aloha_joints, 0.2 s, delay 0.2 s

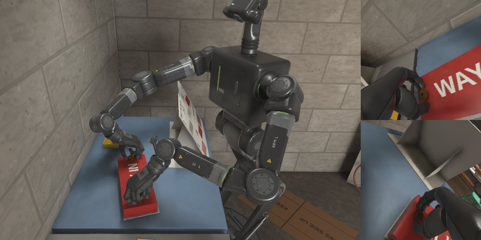R joints 72 16 -86 54 102 -106 -136, 455 -127 64, 0 1 -100, -100 6 0, 31, tips 14 24 124, 24 70 125, 7 70 125, -10 40 66, -21 39 59. L joints 45 32 -59 101 25 -77 54, 506 118 64, -1 -1 -100, -100 6 0, 31, tips 15 -23 124, 24 -69 125, 7 -70 125, -10 -41 65, -21 -40 59. Torso joints 387. Base. Camera 707 760 750, -42 -77 -49, -88 47 3
[0.786, 0.552, -1.030, 1.770, 0.434, -1.336, 0.938, 0.32, 0.015, -0.023, 0.124, 0.024, -0.069, 0.125, 0.007, -0.070, 0.125, -0.010, -0.041, 0.065, -0.021, -0.040, 0.059, 1.261, 0.275, -1.506, 0.947, 1.781, -1.852, -2.379, 0.32, 0.014, 0.024, 0.124, 0.024, 0.070, 0.125, 0.007, 0.070, 0.125, -0.010, 0.040, 0.066, -0.021, 0.039, 0.059, 0.387, 0.000, 0.000, 0.000]

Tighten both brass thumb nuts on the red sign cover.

[0.767, 0.402, -1.008, 1.717, 0.222, -1.657, 1.299, 0.32, 0.015, -0.024, 0.124, 0.023, -0.069, 0.125, 0.007, -0.069, 0.125, -0.010, -0.040, 0.066, -0.021, -0.039, 0.060, 1.322, 0.202, -1.657, 0.965, 1.696, -1.914, -2.721, 0.32, 0.014, 0.024, 0.124, 0.024, 0.069, 0.125, 0.007, 0.070, 0.125, -0.010, 0.040, 0.066, -0.021, 0.039, 0.059, 0.388, 0.000, 0.000, 0.000]
